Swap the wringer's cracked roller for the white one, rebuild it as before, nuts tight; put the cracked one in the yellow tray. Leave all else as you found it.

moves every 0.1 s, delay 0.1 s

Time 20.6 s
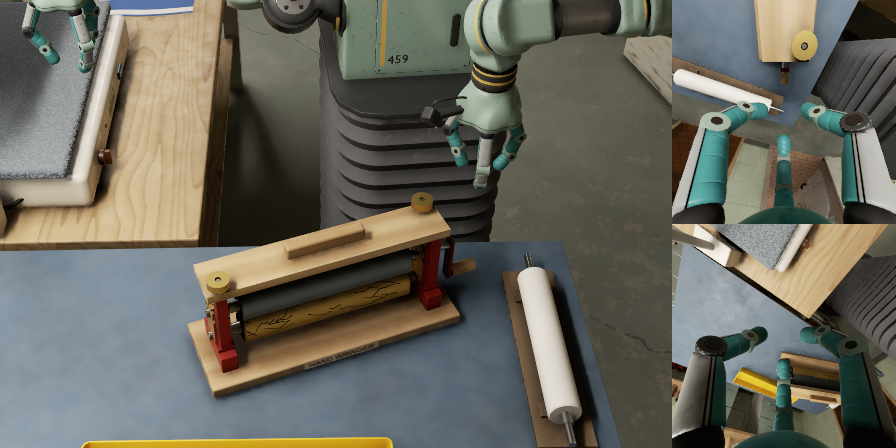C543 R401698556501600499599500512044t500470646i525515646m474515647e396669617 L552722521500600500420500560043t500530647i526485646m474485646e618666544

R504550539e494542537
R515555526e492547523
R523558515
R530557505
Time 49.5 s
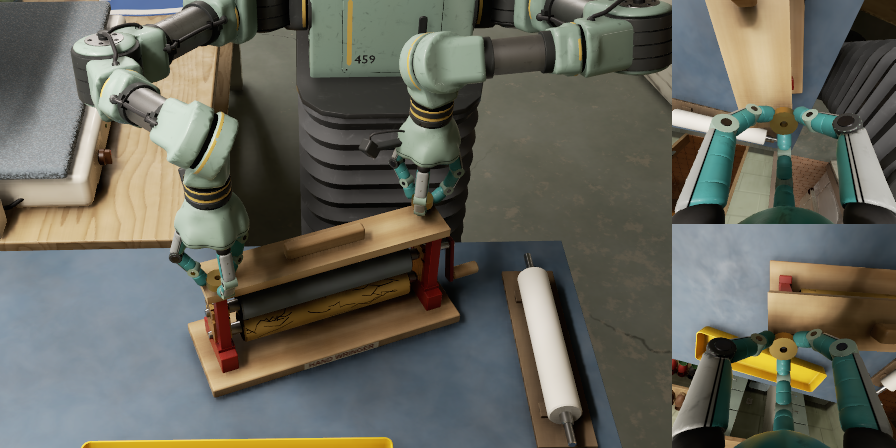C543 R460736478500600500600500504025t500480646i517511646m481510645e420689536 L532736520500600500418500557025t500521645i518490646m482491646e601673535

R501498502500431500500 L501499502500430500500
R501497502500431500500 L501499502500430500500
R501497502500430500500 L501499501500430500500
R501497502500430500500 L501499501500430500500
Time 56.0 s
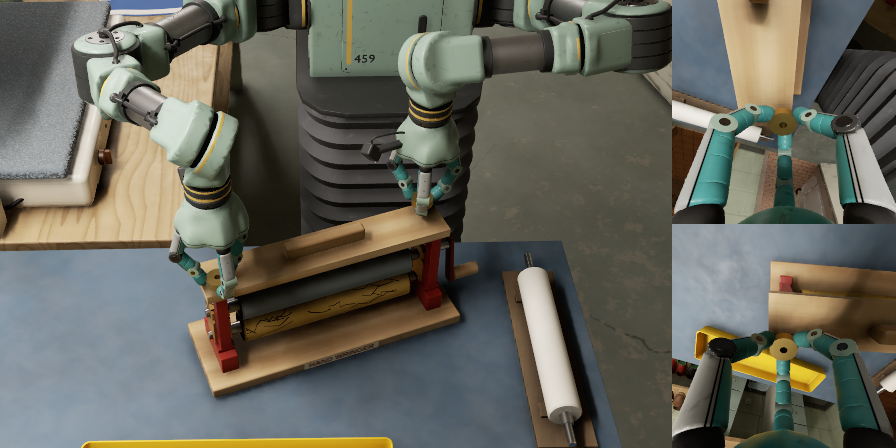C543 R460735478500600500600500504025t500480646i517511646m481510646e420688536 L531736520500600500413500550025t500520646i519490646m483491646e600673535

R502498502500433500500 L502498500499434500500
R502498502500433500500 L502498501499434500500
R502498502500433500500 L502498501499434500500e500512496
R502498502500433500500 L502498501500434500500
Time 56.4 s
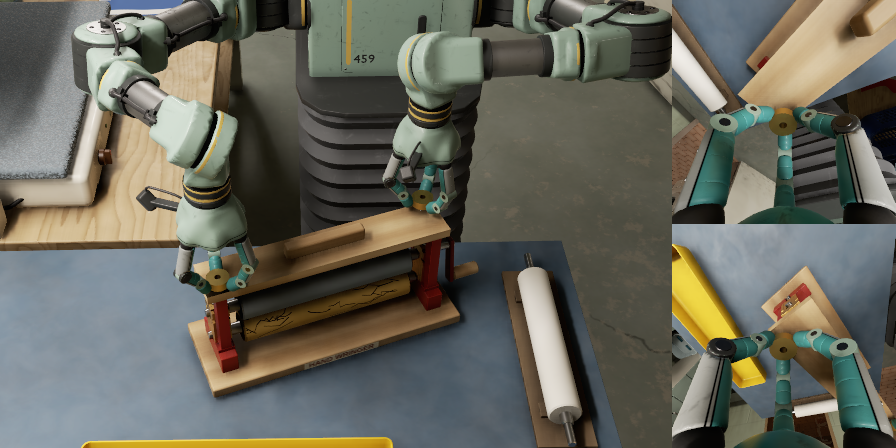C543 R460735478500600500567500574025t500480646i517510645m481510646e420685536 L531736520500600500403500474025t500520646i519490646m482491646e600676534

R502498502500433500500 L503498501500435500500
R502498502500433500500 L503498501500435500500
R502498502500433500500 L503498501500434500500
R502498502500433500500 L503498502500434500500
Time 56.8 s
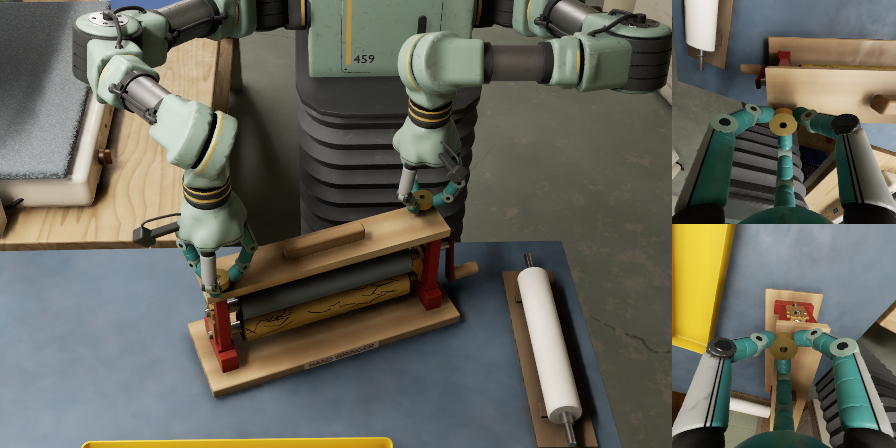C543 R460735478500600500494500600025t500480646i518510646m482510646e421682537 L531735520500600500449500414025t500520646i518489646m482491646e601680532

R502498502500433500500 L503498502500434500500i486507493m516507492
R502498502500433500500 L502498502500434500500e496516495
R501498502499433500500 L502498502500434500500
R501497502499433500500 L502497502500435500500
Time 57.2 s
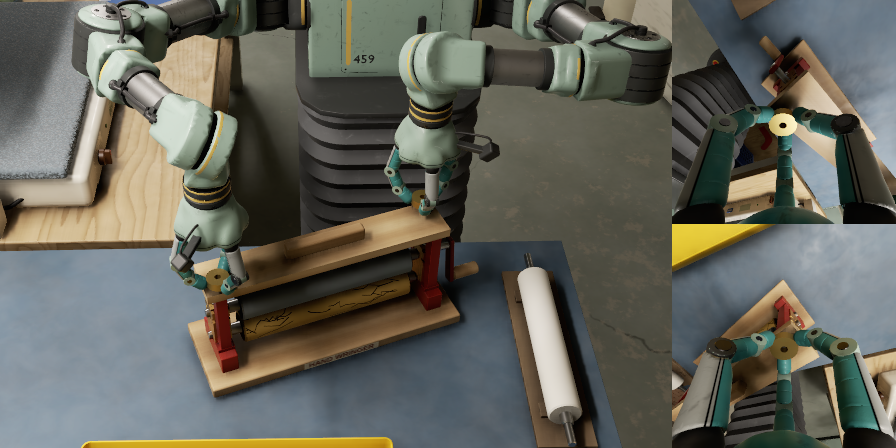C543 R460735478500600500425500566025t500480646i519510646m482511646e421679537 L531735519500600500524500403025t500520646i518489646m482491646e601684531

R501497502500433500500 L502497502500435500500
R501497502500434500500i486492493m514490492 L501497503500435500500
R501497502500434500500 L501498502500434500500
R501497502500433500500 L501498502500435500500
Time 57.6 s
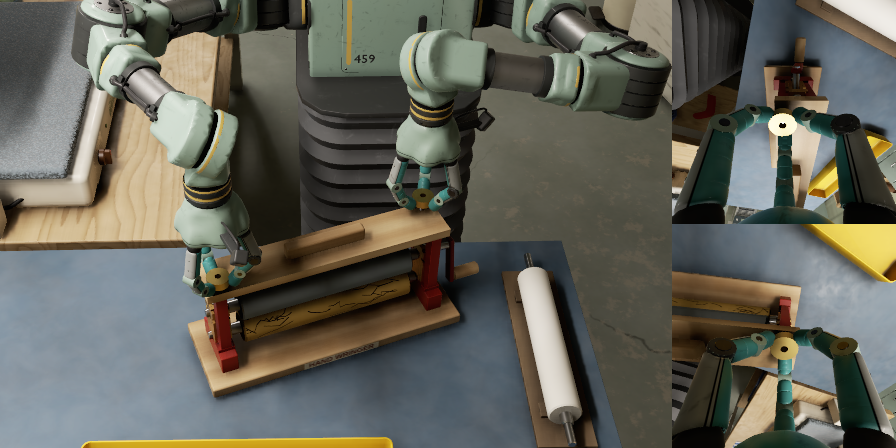C543 R460735478500600500400500492025t500480646i519510646m483511646e422677538 L532735520500600499585500448025t500519646i518489646m482491646e600689530

R501496502500433500500 L501498502501435500500
R502497502500433500500 L501497502500435500500
R502497502500445500500 L501497502500446500500
R502497502500466500500 L501498502500467500500
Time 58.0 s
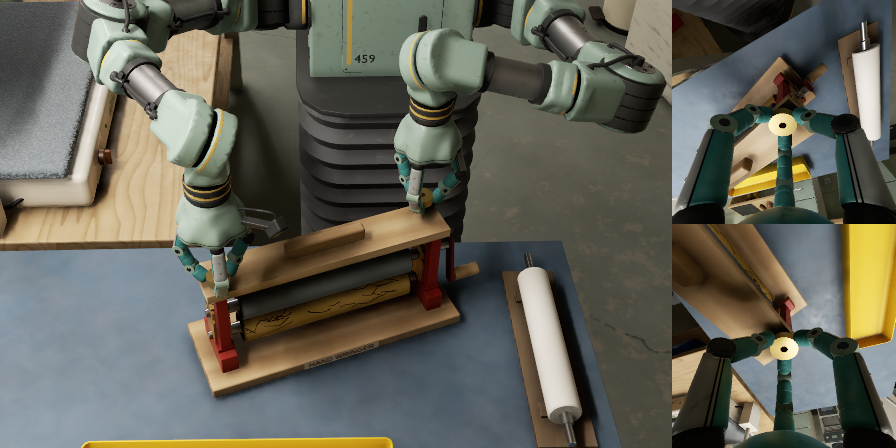C543 R460735478500600500435500424025t500480646i519510646m482511646e422675538 L532735520500600500597500523025t500519646i518489646m482491646e599693529

L501499502500486500500
Rm514489492
hold
hold
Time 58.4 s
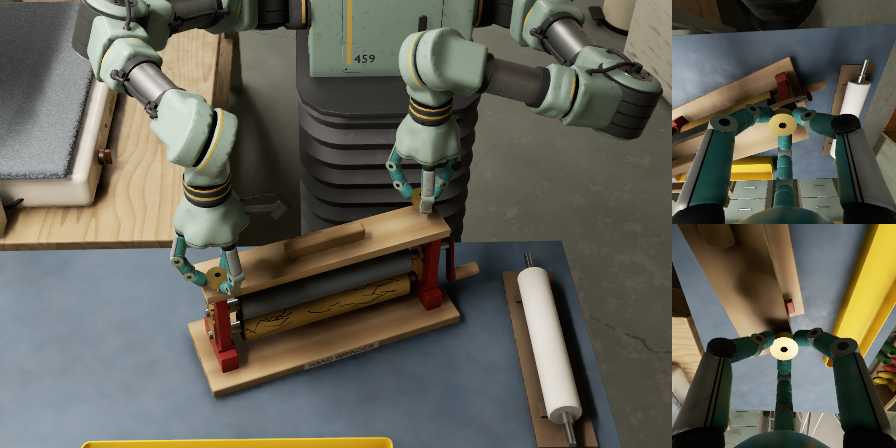C543 R460735478500600500461500408025t500480646i519510646m482511646e422674538 L532734520501600500586500550025t500519646i518489646m482491646e598695529

R501489502 L501490502
R500481502499502500500 L501482500500502501500
R493477502499511500500 L499477491500508501500i486508493m516506492
R483482503499524500500t500508497i492494496m509493495 L496481478500516500500e490484500
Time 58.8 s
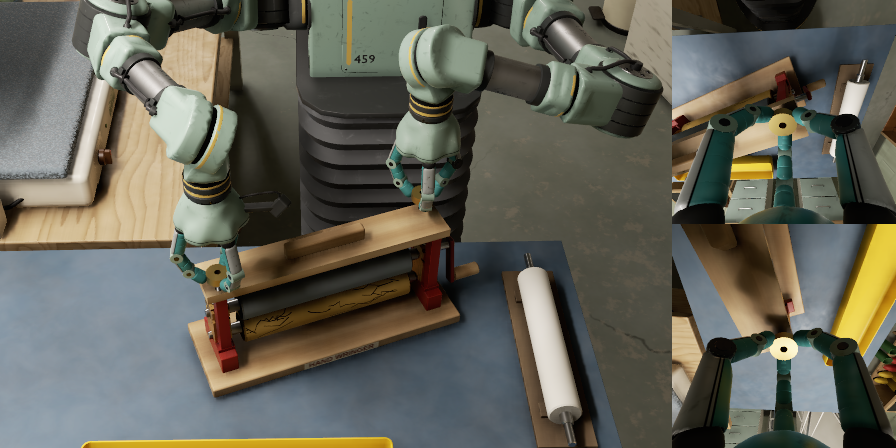C543 R460732478500600500460500408025t500480646i518510646m482510646e423673539 L532732520500600500587500550025t500519646i518489646m482491646e598693529

R471494503500540500500 L493492461500527500500e485486499
R463506503500551500500i491494496m510492495 L490504448500535500500
R457519502501558500500t500510496i489494495m512491494 L489515442499539500500
R456527503500560500500t500512495i487493494m513490493 L489523443499540500500
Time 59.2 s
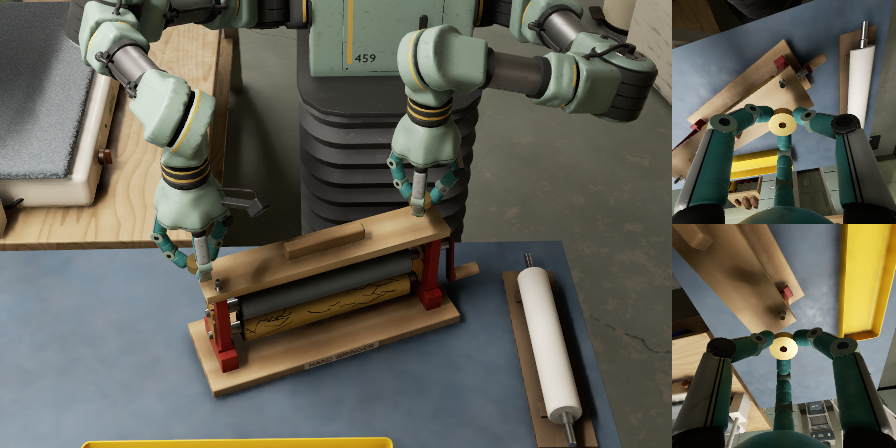C543 R452729478500600500428500430026t500479646i519510646m482510646e419672542 L530729509500600501597500525024t500519646i519489646m483491646e594688529

R456532504500560500500t500512494i487492493m514490492 L491533448499536500500
R457534504500560500500 L493541455499532501500
R458534504500560500500 L494550463499526501500
R458534504500560501500 L496555469499522501500
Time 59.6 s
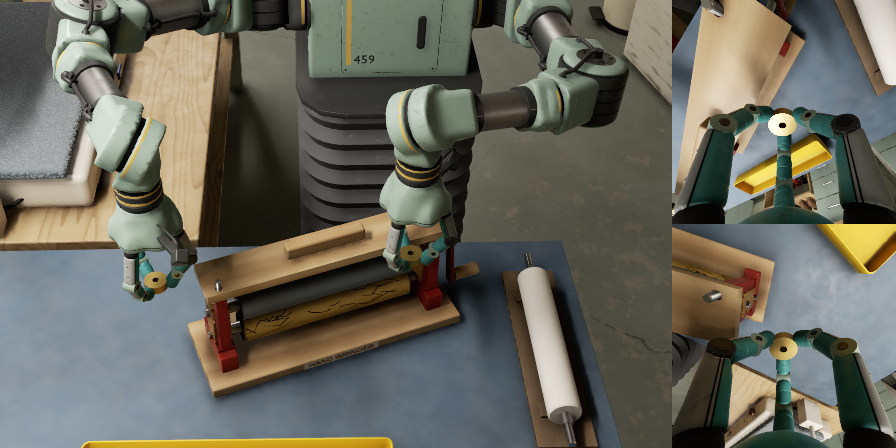C543 R436740479501600500400501494025t500480646i518510645m482510646e410680545 L526739489500600501598500482024t500519646i519489646m483491646e585690527

R458534504500560501500 L496559474499518500500
R457534504500561501500 L497559476499517500500
R457534503499561500500 L496558479499516500500
R457534504499560500500 L497554481499514500500
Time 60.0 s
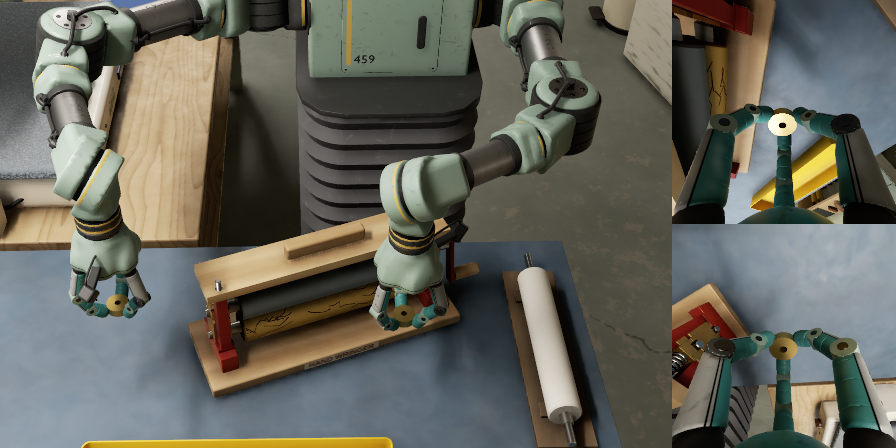C543 R421752479500600500421500561025t500480646i518510645m482510646e404689548 L524759479500600501591500459024t500519646i519489646m483491646e577701525

R457534504499560500500 L498545487499510500500
R458534504500560500500 L499536493499506500500
R459533504500559500500 L500525498
R463531503500554501500 L501519501
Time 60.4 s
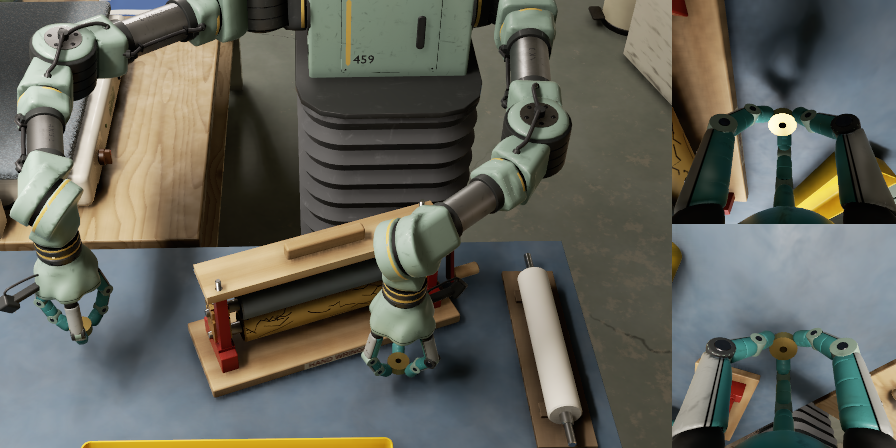C543 R406765480500600500481500598025t500479646i518510645m482510646e400698551 L523776473500600501584500446024t500519646i519489646m483491646e570711526

R472529503500541501500 L502510502
R482526502499527501500
R492522502499513500500
R498517502 L501498502
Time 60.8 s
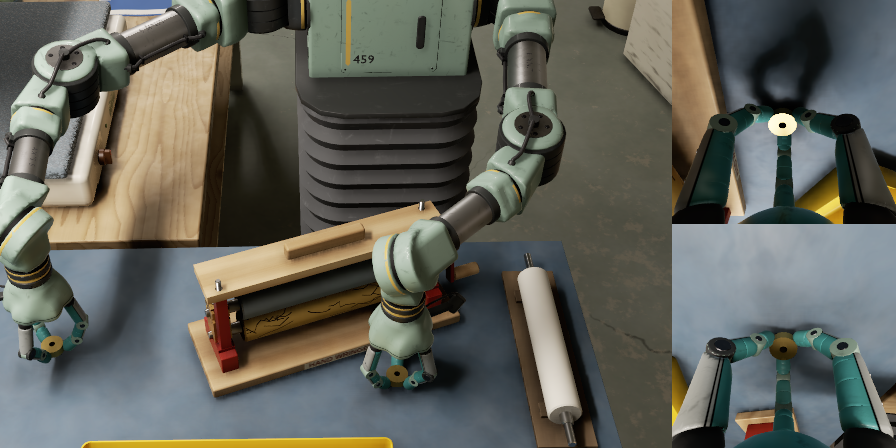C543 R395776480500600500534500594025t500479646i518510645m482510646e399705551 L523781473500600500584500446024t500519646i519489646m483491646e569714526

R501510502500501500500
hold
hold
hold
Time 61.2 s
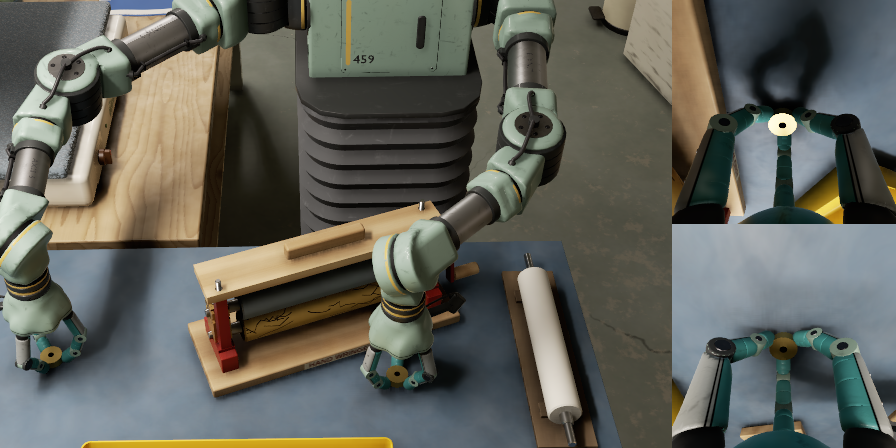C543 R394781480500600500538500592025t500480646i518510645m482510646e400708550 L523781473500600500584500446024t500519646i519489646m483491646e569714526

hold
Ri488491494m514490493
hold
R502498502
Li485507493
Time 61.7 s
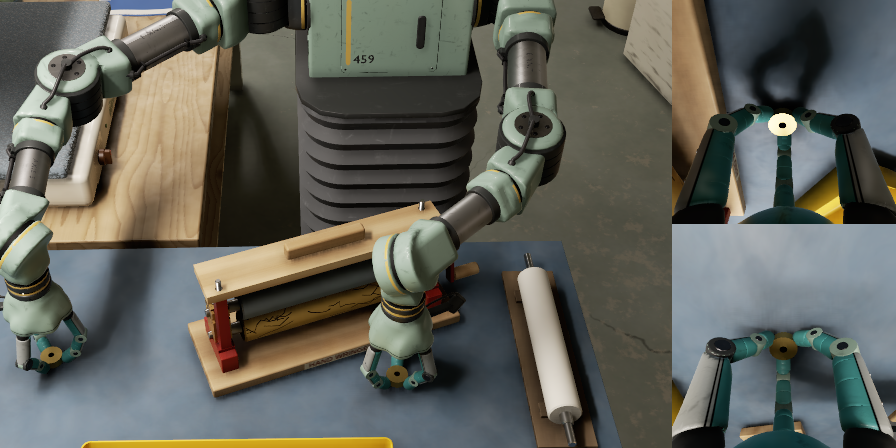C543 R394781480500600500538500592025t500479646i518510645m482510646e400708550 L523781473500600500584500446024t500519646i519489646m483491646e569714526

R502498502
hold
hold
Rt500506498i494496498m507495497 Lt500495498i492504497m508503497
Rt500501500i499500500m501500500 Lt500501500i500501500m501500500
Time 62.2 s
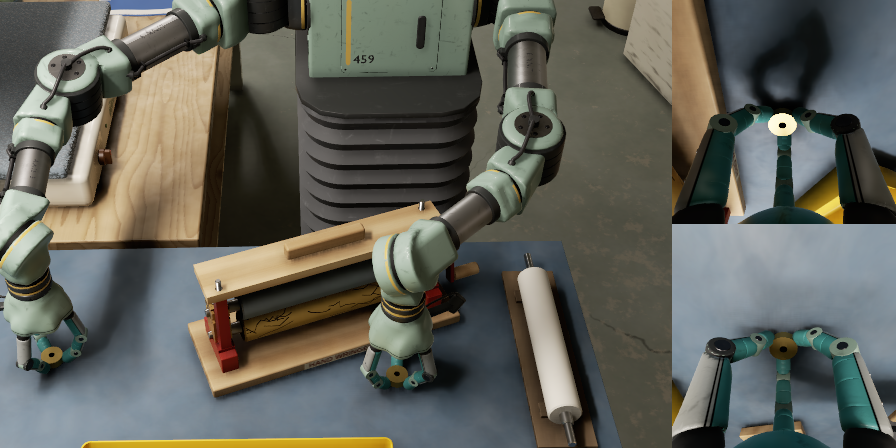C543 R394781480500600500538500592025t500479646i518509645m482510646e400708550 L523781473500600500584500446025t500519646i519489646m483491646e569714526

Rt500498500i501501500m499501500 Lt500502500i501499500m499499500
Rt500497500i502501500m498501500 Lt500503500i502499500m498499500
Rt500496499i503502499m497501499 Lt500503500i503498500m497498500
Rt500494500i505503500m494503500 Lt500506500i505497500m494496500
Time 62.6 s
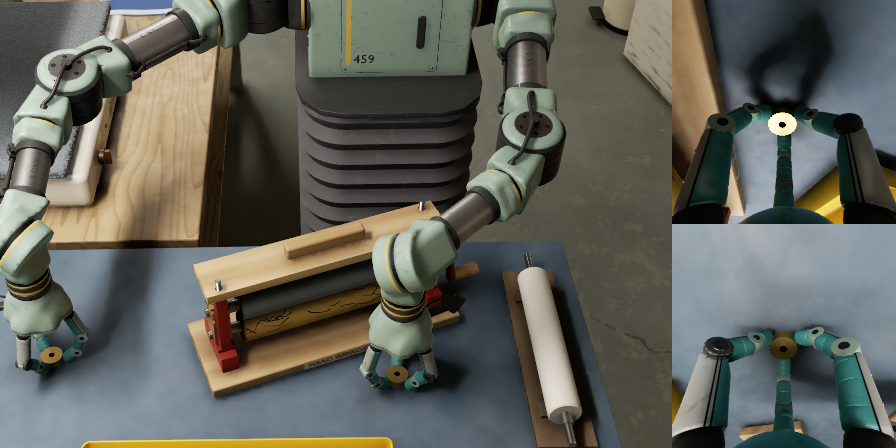C543 R394781480500600500538500592030t500476646i520511646m480511647e400708550 L523781473500600500584500446030t500522646i521488646m481489646e569714526

Rm495503500 Lt500506500
Rt500497501i503503501m496503500 Li502498500
Ri502502501
Rm499501500 Lt500501501m499499500
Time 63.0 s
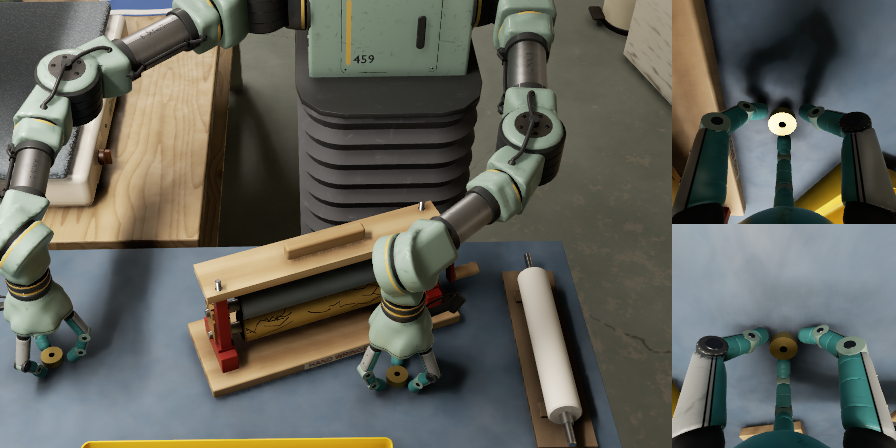C543 R394781480500600500538500592041t500471646i525514646m475514646e400708550 L523781473500600500584500446041t500528646i525485646m475486646e569714526

R501492502t500499500 L501494502t500502501i501500500m499499500
R501482502 L501485502
R507472503500499500500t500491500i507504500m493505500 L503472503500497500500t500506500i506497500m494497500
R517466505500497500500t500483500i515509500m486509500 L506460506500490500500
R527465508500495500500t500477500i521512500m479512500 L509451509500482499500
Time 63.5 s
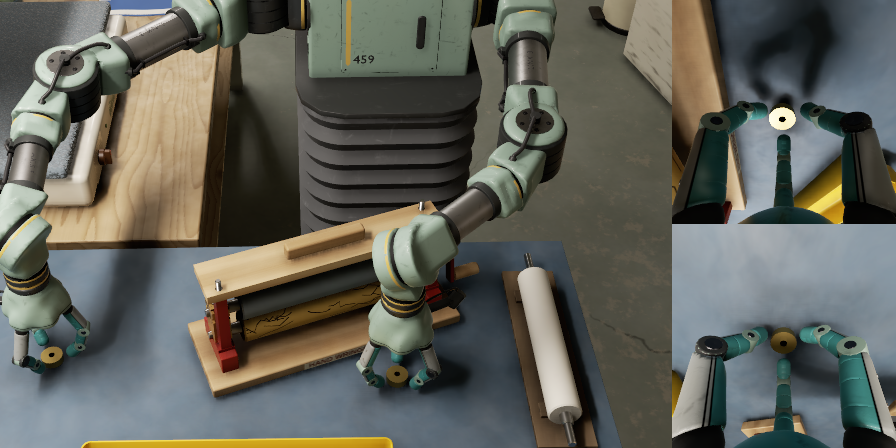C543 R394777480500600500538500593045t500469646i526515647m474515646e399705551 L523777472500600500585500447045t500531647i526485646m474485646e570712526

R534466509500493500500t500474500i524514500m476514500 L512445511500474498500t500502500
R538468510500492500500t500474500i524514500m475514500 L513442513500469498500
R539470510500491500500 L514440513500466497500
R539470510500491500500 L514440513500466497500e507469503
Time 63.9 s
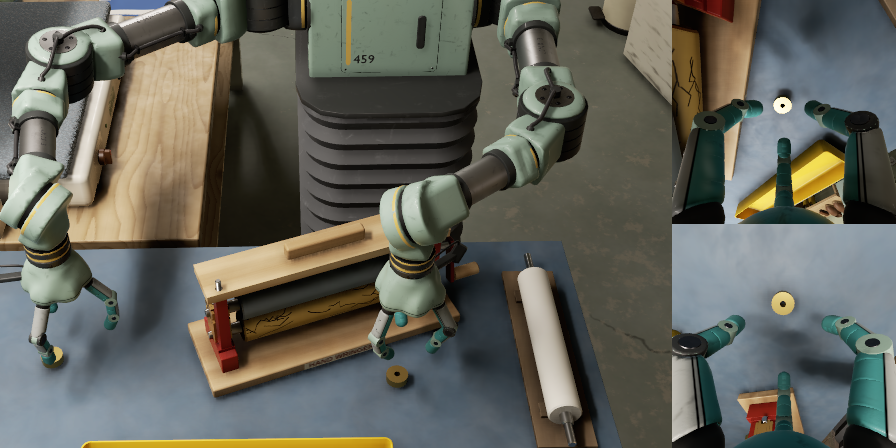C543 R404766483500600500531500595104t500439647i552530648m448530647e397699554 L526760475502600500596498471055t500535647i531482646m469482646e576701525

R538470509500491500500 L515440513500466497500e505467504
R539470509501492500500t500499500 L514443513500468498500e503468504
R539470509501491500500 L513446512500470498500
R539470510501491500500 L511454510500475498500
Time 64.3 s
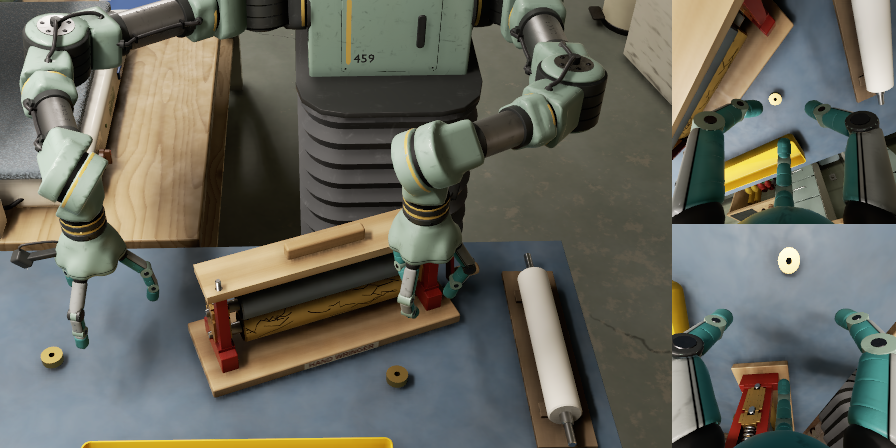C543 R417756485500600499521501598125t500430647i561535647m439535647e397694554 L530740479505600501599495511055t500535647i531482646m469482646e580689527

R539469510500491500500 L509464508500480499500
R539470510500492499500 L506476506500487499500
R539470509500492499500
R539470509500492500500 L502495503
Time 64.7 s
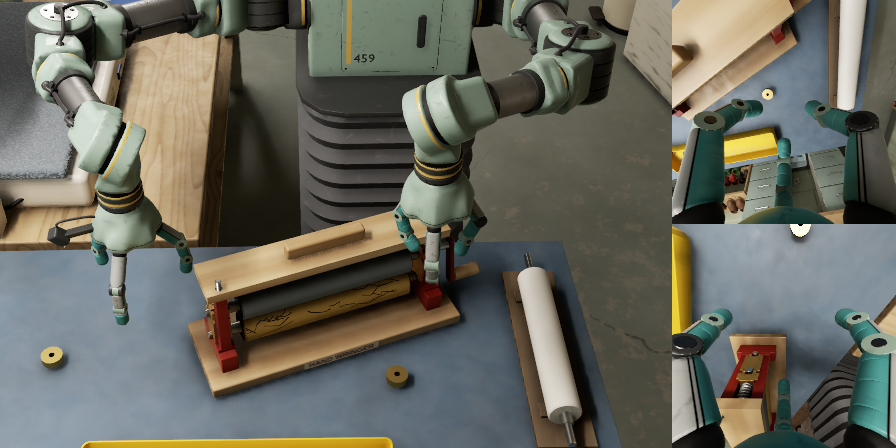C543 R430746489500600500510500599125t500429647i561535647m438535647e400688553 L533726482506600502593494536055t500535647i531482646m469482646e581681529

R539470509500491500500
R540470510500491500500 L502499502500500500500
R540471510501491500500
R541474510500491500500
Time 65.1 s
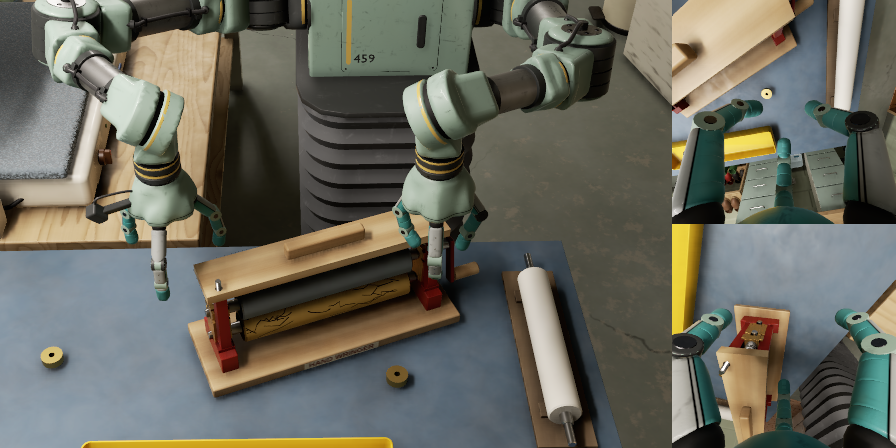C543 R443736491500600500500500600125t500429647i561535647m438535647e404682550 L534725482507600502592493538055t500535647i531482646m469482646e580680529

R542477510500491500500 L501499502
R545482511500490500500
R546486511501490500500
R547489512501490500500
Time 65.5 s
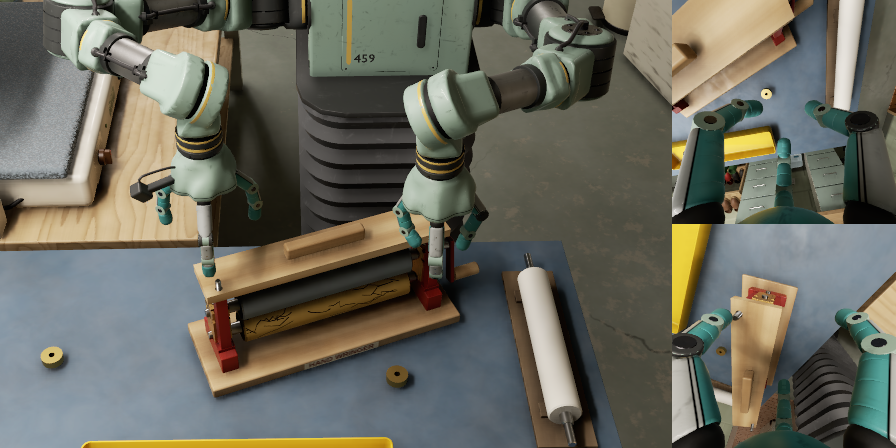C543 R458729494500600500489500599125t500429647i561535647m438535647e410677546 L534725482507600502592493538055t500535647i531482646m469482646e580680529

R547490512500490499500
R548490512500490499500
R547491511500490500500e529497482
R548490511500490500500
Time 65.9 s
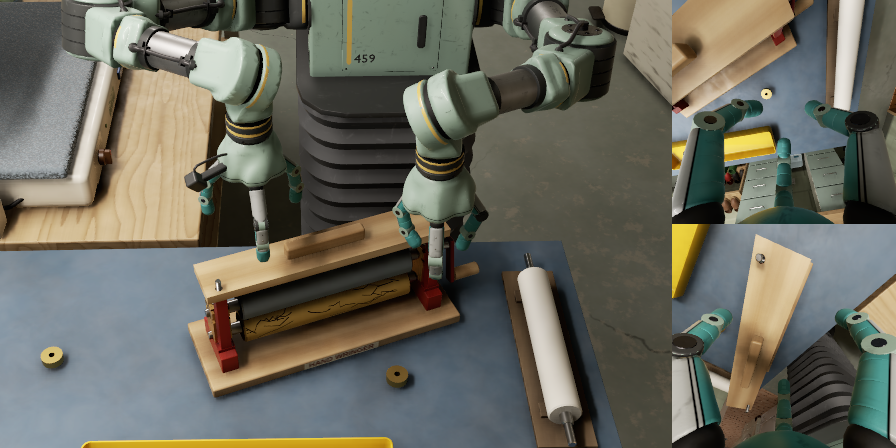C543 R473725498500600500477500597125t500429647i561535647m438535647e418674541 L534725482507600502592493538055t500535647i531482646m469482646e580680529

R547491511500489500500
R542499510500490500500
R533514509500493500500
R521529506500496500500t500503500i498499500m503498500
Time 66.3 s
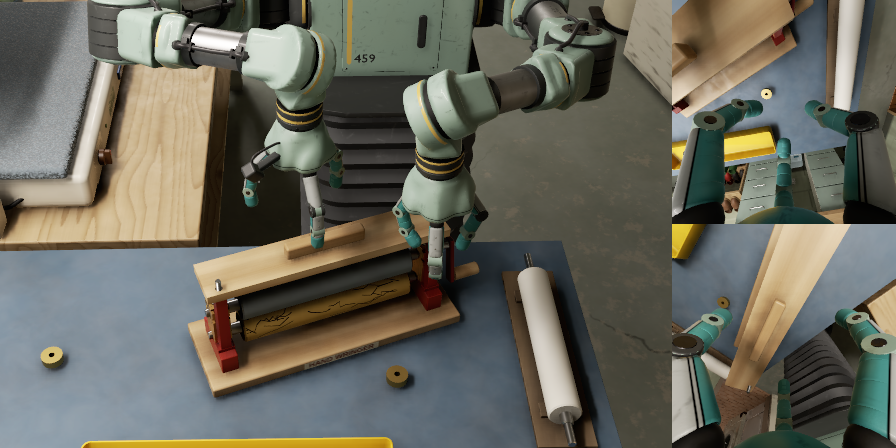C543 R489723501500600500465500594125t500429647i561535647m438535647e428672536 L534725482507600502592493538055t500535647i531482646m469482646e580680529

R510537504t500510501i489494502m512493502
R503536502t500504501i496498501m505498501
R500532501t500498499i502501499m498501499
R500523501t500499499i501500498m501500499
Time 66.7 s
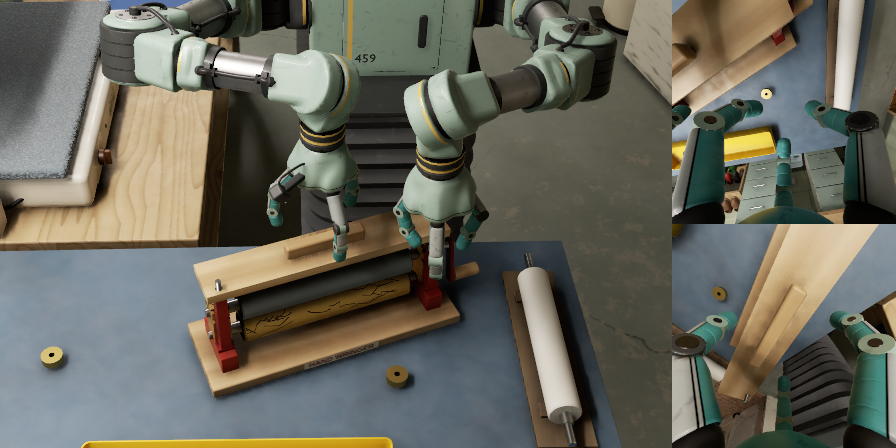C543 R495734503500600500462499592111t500436648i555532648m446531648e431679532 L534725482507600502592493538055t500535647i531482646m469482646e580680529

R500513502t500501499m501499499
R501504502t500505500m503498500
Rt500506500i496498500m504498500
Ri495498500m504498500
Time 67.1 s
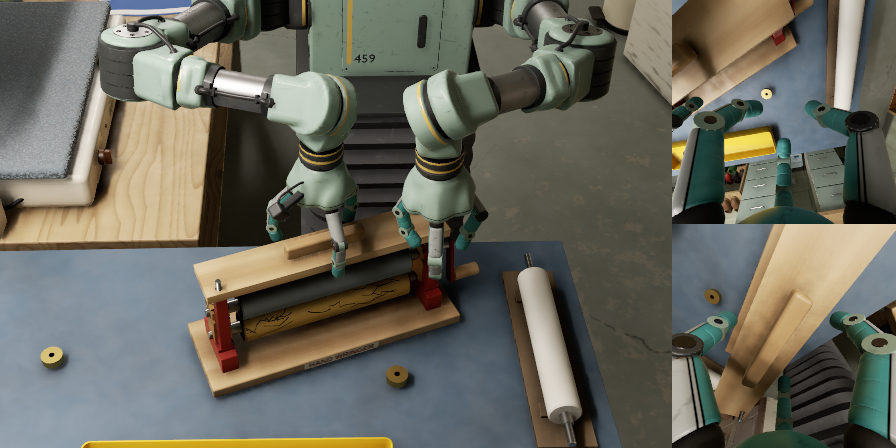C543 R494740503500600500462500593112t500435647i556532646m445532647e430683531 L534725482507600502592493538055t500535647i531482646m469482646e580680529

Ri495497500m504498500
Rt500502500i495497500m504498500
Rt500502500i495497500m504498500
Rt500502500i495497500m504498500
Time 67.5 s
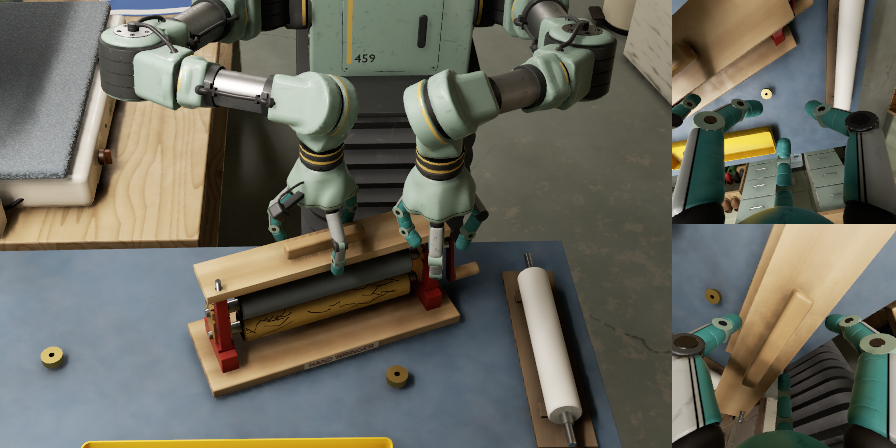C543 R494740503500600500462500593102t500440647i551529646m449529647e430683531 L534725482507600502592493538055t500535647i531482646m469482646e580680529

Rt500503500i495497500m504497500
Rt500504500i495497500m504497500
Rt500504500i495497500m504497500
Rt500499500i496497500m504498500
